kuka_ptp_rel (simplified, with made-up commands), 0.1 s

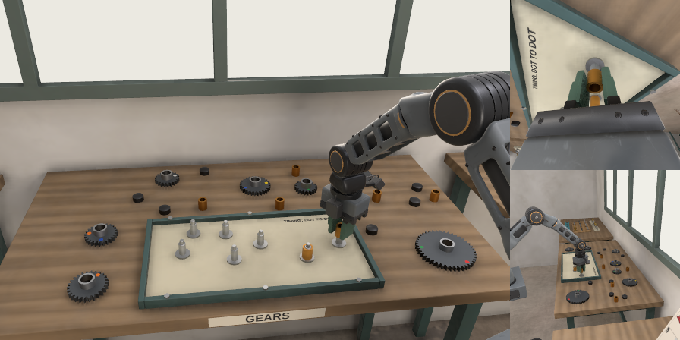R joints 0 44 92 0 44 72, 562 -4 57, 0 0 -100, -95 -31 0, 23. Torso joints 535. Base. Camera -113 548 710, 78 -38 -51, -42 -91 2

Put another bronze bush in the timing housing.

PTP_REL {A1 0.00, A2 0.56, A3 -0.06, A4 0.00, A5 -0.49, A6 0.01}
GRIP(0.0)
